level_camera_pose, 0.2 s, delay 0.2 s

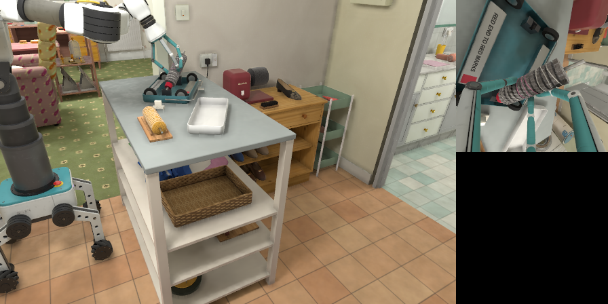R -214 346 1364, 48 87 7, 87 -48 -10, 40, tips 0 -43 199, -1 16 192, -18 8 197. Base. Camera 1245, 1 49 87, 100 -2 0
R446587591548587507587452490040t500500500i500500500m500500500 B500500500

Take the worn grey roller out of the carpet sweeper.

R463584565557581516582444489004t500544489i491478492m529486486
